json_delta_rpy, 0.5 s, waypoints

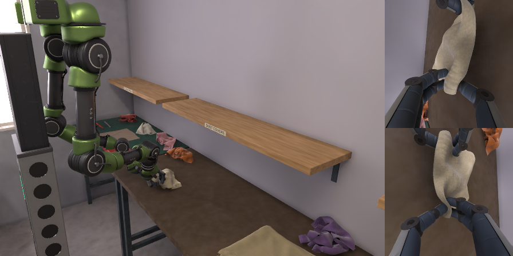R 419 -57 839, 59 25 -77, 79 0 61, 0, tips 0 -10 143, 12 3 145, -12 4 144. L 445 65 827, 82 -28 -50, -53 0 -85, 0, tips 0 7 143, 12 -9 146, -12 -9 145. Base. Camera -201 -1285 1607, 52 79 -33, 83 -55 0

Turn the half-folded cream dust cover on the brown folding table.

{"right": {"position": {"x": -32.8, "y": 0.4, "z": -21.6}, "rotation": {"roll": 0.4, "pitch": -8.3, "yaw": 0.2}, "thumb": {"thumb_x": 0.0, "thumb_y": 6.7, "thumb_z": -2.9}, "index": {"index_x": 0.0, "index_y": -6.6, "index_z": -2.7}, "middle": {"middle_x": 0.0, "middle_y": -2.8, "middle_z": -1.4}}, "left": {"position": {"x": -30.6, "y": -0.1, "z": -11.3}, "rotation": {"roll": -0.1, "pitch": 4.5, "yaw": -0.4}, "thumb": {"thumb_x": 0.0, "thumb_y": -7.0, "thumb_z": -3.1}, "index": {"index_x": 0.0, "index_y": 7.7, "index_z": -3.1}, "middle": {"middle_x": 0.0, "middle_y": 5.4, "middle_z": -2.1}}, "base": {"forward": -0.1, "left": 0.0, "turn_left": 0.0}}
